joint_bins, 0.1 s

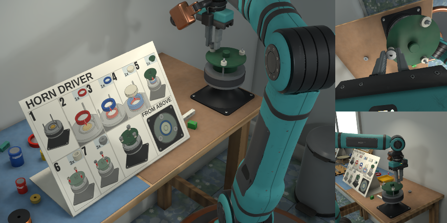R joints 26 -18 115 0 84 -125, 425 -178 180, 0 0 -100, -99 -15 0, 23. Base. Camera -501 712 818, 65 -50 -58, -61 -79 0

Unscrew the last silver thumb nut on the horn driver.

128 128 128 128 128 112 29 128 128 128
